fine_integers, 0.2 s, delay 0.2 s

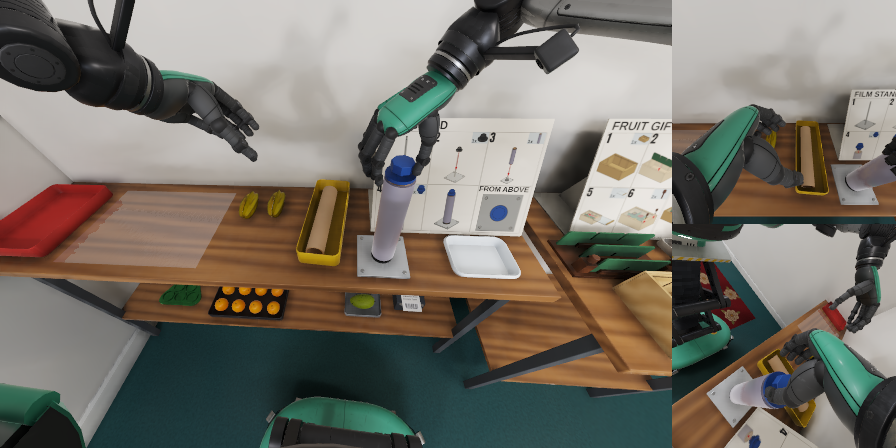R 487 -56 284, 2 -1 -100, -42 91 -1, 56, tips 20 11 125, 21 81 126, 4 81 125, -13 82 122, -27 84 109. L 497 188 330, 19 -54 -82, -94 -34 1, 80, tips 15 1 125, 21 -94 125, 4 -94 125, -12 -95 122, -27 -93 108. Base. Head 6 39. Camera 164 7 505, 66 8 -74, 11 -99 -2
48732,-5577,28416,-6757,30533,-134,5560,2001,1064,12451,2135,8120,12555,410,8129,12505,-1256,8159,12202,-2739,8378,10899,49701,18798,32957,22107,-15457,6939,8020,1482,88,12456,2062,-9433,12547,382,-9429,12541,-1243,-9460,12169,-2696,-9286,10779,0,0,0,1070,6793

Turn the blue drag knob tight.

48028,-2662,28360,-6777,30533,-96,4364,1442,2177,12400,2128,8141,12551,410,8135,12501,-1254,8177,12204,-2779,8432,10876,49667,18952,32838,22102,-15434,6935,8028,1487,80,12458,2058,-9450,12544,385,-9424,12553,-1239,-9500,12168,-2761,-9555,10697,-28,19,9,1068,6793
